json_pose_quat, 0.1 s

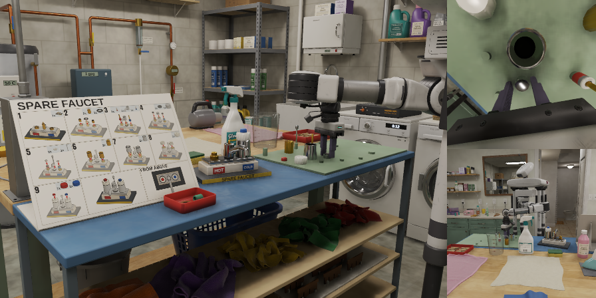R 652 -38 887, -1 0 -100, 99 -15 -1, 37. Base. Camera -339 1082 1208, 82 -54 -21, -55 -84 1
{"arm": {"position": [0.652, -0.038, 0.887], "rotation": [0.004, -0.757, -0.653, 0.000], "gripper": 0.037}, "base": [0.000, 0.000, 0.000]}

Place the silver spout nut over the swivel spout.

{"arm": {"gripper": 0.000}}
